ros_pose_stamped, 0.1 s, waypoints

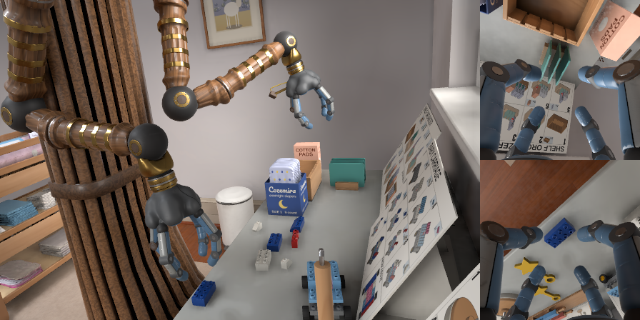R 336 -254 94, 20 -2 -98, 98 6 20, 76, tips 0 -48 179, 48 0 179, 0 48 179, -48 0 179. L 499 419 266, 28 14 -95, -88 42 -20, 80, tips 0 50 179, 50 0 179, 0 -50 179, -50 0 179. Camera 752 -835 526, -40 87 -29, 92 38 -13
right_pose: {position: {x: 0.3355, y: -0.2539, z: 0.0938}, orientation: {x: 0.682, y: 0.724, z: 0.064, w: 0.080}}
right_gripper: {position: 0.0757}
right_thumb: {thumb_x: 0.0000, thumb_y: -0.0478, thumb_z: 0.1790}
right_index: {index_x: 0.0479, index_y: -0.0002, index_z: 0.1789}
right_middle: {middle_x: -0.0001, middle_y: 0.0475, middle_z: 0.1788}
right_ring: {ring_x: -0.0479, ring_y: -0.0003, ring_z: 0.1787}
left_pose: {position: {x: 0.4986, y: 0.4195, z: 0.2665}, orientation: {x: -0.538, y: 0.828, z: -0.019, w: 0.159}}
left_gripper: {position: 0.0796}
left_thumb: {thumb_x: 0.0000, thumb_y: 0.0496, thumb_z: 0.1786}
left_index: {index_x: 0.0497, index_y: 0.0000, index_z: 0.1787}
left_middle: {middle_x: 0.0000, middle_y: -0.0496, middle_z: 0.1789}
left_ring: {ring_x: -0.0497, ring_y: 0.0000, ring_z: 0.1789}

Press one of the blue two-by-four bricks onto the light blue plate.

right_pose: {position: {x: 0.3453, y: -0.2553, z: 0.0722}, orientation: {x: 0.686, y: 0.727, z: 0.023, w: 0.028}}
right_gripper: {position: 0.0759}
right_index: {index_x: 0.0480, index_y: -0.0002, index_z: 0.1789}
right_middle: {middle_x: -0.0001, middle_y: 0.0483, middle_z: 0.1787}
right_ring: {ring_x: -0.0480, ring_y: -0.0003, ring_z: 0.1787}
left_pose: {position: {x: 0.5000, y: 0.4193, z: 0.2664}, orientation: {x: -0.537, y: 0.828, z: -0.019, w: 0.160}}
left_gripper: {position: 0.0797}
left_thumb: {thumb_x: 0.0000, thumb_y: 0.0497, thumb_z: 0.1786}
left_index: {index_x: 0.0498, index_y: 0.0000, index_z: 0.1786}
left_middle: {middle_x: 0.0000, middle_y: -0.0493, middle_z: 0.1788}
left_ring: {ring_x: -0.0493, ring_y: 0.0000, ring_z: 0.1788}
